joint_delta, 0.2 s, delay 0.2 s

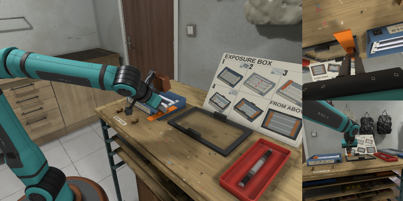R joints 73 -13 114 36 51 -60, 326 -511 116, 58 -33 -75, 49 87 -1, 11. Base. Camera -295 -733 498, 82 35 -46, 37 -93 -6

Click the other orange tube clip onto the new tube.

R365528474426422648489
